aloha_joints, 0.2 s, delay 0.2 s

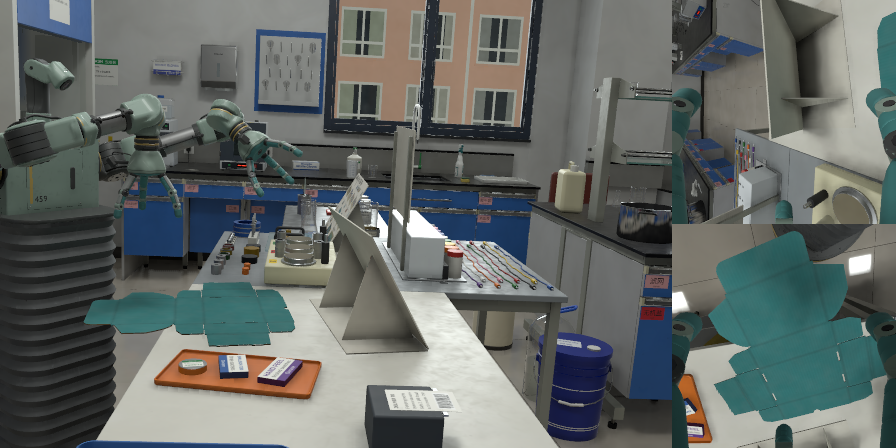R joints 103 6 -78 89 -125 131 128, 450 43 1107, 0 0 -100, 0 100 0, 142, tips 0 -82 147, 71 41 147, -71 41 147. L joints 123 53 -107 107 -143 89 -86, 626 347 1196, 76 20 -61, -20 -83 -52, 142, tips 0 82 147, 71 -41 147, -71 -41 147. Torso joints 361. Base. Camera 1829 -999 1389, -59 79 -17, 79 61 5
[2.152, 0.929, -1.859, 1.860, -2.501, 1.551, -1.502, 1.00, 0.000, 0.082, 0.147, 0.071, -0.041, 0.147, -0.071, -0.041, 0.147, 1.796, 0.108, -1.353, 1.549, -2.174, 2.279, 2.236, 1.00, 0.000, -0.082, 0.147, 0.071, 0.041, 0.147, -0.071, 0.041, 0.147, 0.361, 0.000, 0.000, 0.000]

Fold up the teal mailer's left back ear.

[2.139, 0.932, -1.857, 1.840, -2.494, 1.531, -1.509, 1.00, 0.000, 0.082, 0.147, 0.071, -0.041, 0.147, -0.071, -0.041, 0.147, 1.796, 0.094, -1.363, 1.517, -2.175, 2.275, 2.220, 1.00, 0.000, -0.082, 0.147, 0.071, 0.041, 0.147, -0.071, 0.041, 0.147, 0.361, 0.037, 0.032, -0.001]
